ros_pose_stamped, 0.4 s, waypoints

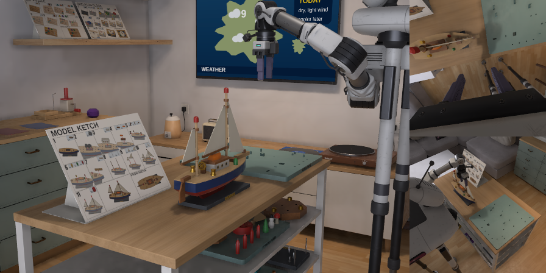R 522 239 404, 0 -2 -100, 3 -100 2, 60. Base. Camera -260 1790 521, 55 -82 -19, -83 -56 0
pose: {position: {x: 0.5218, y: 0.2387, z: 0.4041}, orientation: {x: 1.000, y: 0.017, z: 0.000, w: 0.010}}
gripper: {position: 0.0601}
base: {forward: 0.0000, left: 0.0000, turn_left: 0.000}

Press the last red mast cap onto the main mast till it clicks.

finished: true
